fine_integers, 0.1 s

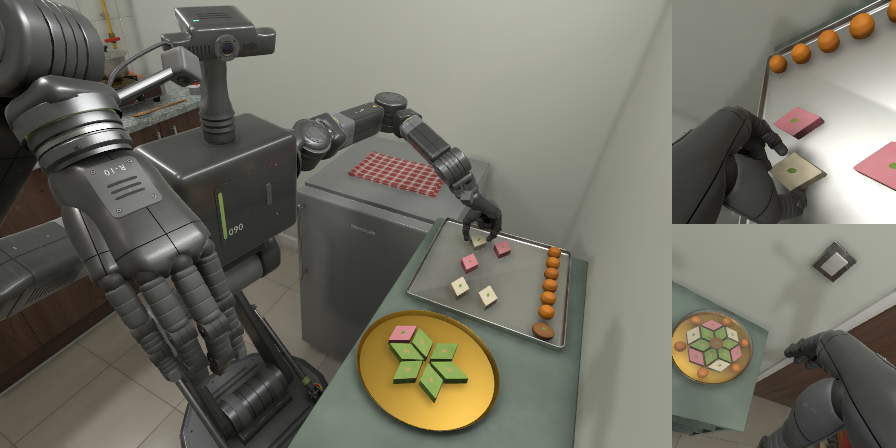R 423 -320 399, 0 0 -100, 100 0 0, 96, tips 15 -12 123, 21 106 124, 4 106 125, -13 107 122, -28 104 102. L 402 481 29, 0 0 -100, -77 -63 0, 27, tips 15 -18 124, 15 -76 125, 6 -43 74, -10 -40 66, -21 -39 59. Base. Camera 669 -420 655, -53 63 -57, 76 66 2
42275,-31964,39883,22203,22178,-19,9600,1493,-1203,12306,2112,10564,12424,394,10632,12533,-1255,10667,12163,-2816,10435,10223,40234,48094,2856,-28373,13472,91,2673,1515,-1782,12443,1491,-7559,12527,638,-4350,7370,-959,-4039,6564,-2124,-3887,5940,0,0,0

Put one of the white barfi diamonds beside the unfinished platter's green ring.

42253,-31962,39891,22209,22182,-38,9600,1492,-1200,12307,2112,10562,12425,393,10631,12533,-1256,10666,12164,-2816,10434,10224,40252,48148,2261,-28369,13458,58,1971,1512,-2241,12442,1490,-7099,12526,638,-4388,7329,-965,-4014,6480,-2067,-3906,5874,2,1,-1
